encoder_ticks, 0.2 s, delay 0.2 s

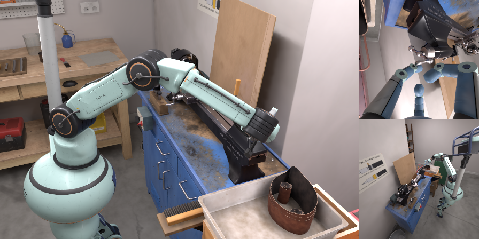R joints 46 44 65 61 81 -154, 581 -294 1146, 56 61 -56, -22 76 61, 9, tips 0 0 147, 16 9 108, -16 9 108. Torso joints 312. Base. Camera -34 -1054 1755, 32 79 -52, 93 -37 0
2566,2550,2792,2741,2968,297,9,0,0,147,16,9,108,-16,9,108,312,0,0,2048

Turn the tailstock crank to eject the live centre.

2576,2572,2868,2749,2932,207,10,0,0,147,16,9,108,-16,10,108,312,0,0,2048
